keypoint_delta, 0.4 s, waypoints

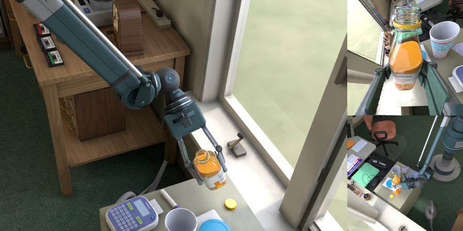R 175 1035 869, 48 64 -60, -87 40 -28, 70. Camera 1233, 4 68 73, 100 -6 0

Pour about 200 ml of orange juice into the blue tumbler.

R505504440501492498521515530
